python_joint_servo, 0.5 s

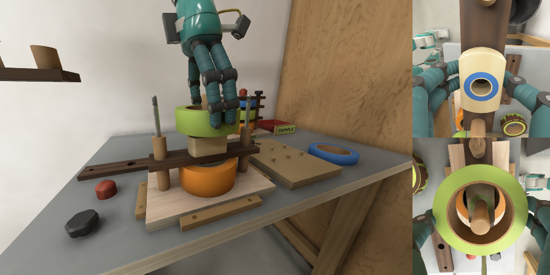R joints 118 62 -82 118 -75 92 85, 407 -141 978, -1 -14 -99, -100 8 0, 103, tips 0 -62 146, 12 59 147, -12 59 147. L joints 129 67 -90 107 -66 86 62, 454 146 1037, 0 1 -100, 100 -7 0, 42, tips 0 29 145, 12 -29 146, -12 -29 146. Torso joints 430. Base. Head -25 18. Camera 188 -39 1008, 86 -39 -32, -42 -91 0
right.servo_j([2.060, 1.088, -1.423, 2.065, -1.317, 1.603, 1.487])
right.gripper.move(0.103)
right.move_thumb(0.000, -0.062, 0.146)
right.move_index(0.012, 0.059, 0.147)
right.move_middle(-0.012, 0.059, 0.147)
left.servo_j([2.258, 1.164, -1.564, 1.874, -1.154, 1.509, 1.080])
left.gripper.move(0.042)
left.move_thumb(0.000, 0.029, 0.145)
left.move_index(0.012, -0.029, 0.146)
left.move_middle(-0.012, -0.029, 0.146)
torso.move(0.430)
base.move(0.000, 0.000, 0.000)
head.move(-0.428, 0.323)

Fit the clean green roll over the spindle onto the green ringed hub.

right.servo_j([2.049, 1.086, -1.425, 2.061, -1.320, 1.595, 1.481])
right.gripper.move(0.088)
right.move_thumb(0.000, -0.049, 0.148)
right.move_index(0.012, 0.049, 0.148)
right.move_middle(-0.012, 0.049, 0.148)
left.gripper.move(0.027)
left.move_thumb(0.000, 0.001, 0.134)
left.move_index(0.012, -0.005, 0.138)
left.move_middle(-0.012, -0.004, 0.138)
